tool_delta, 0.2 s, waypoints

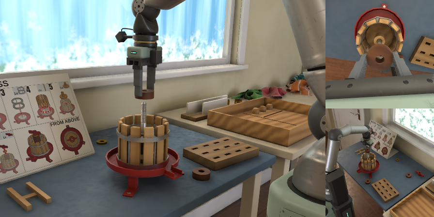R -45 172 922, 0 100 0, 49 0 87, 52. Base. Camera 434, 1 23 97, 100 -3 0

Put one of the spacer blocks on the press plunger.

R501498520500500500490 B500500500
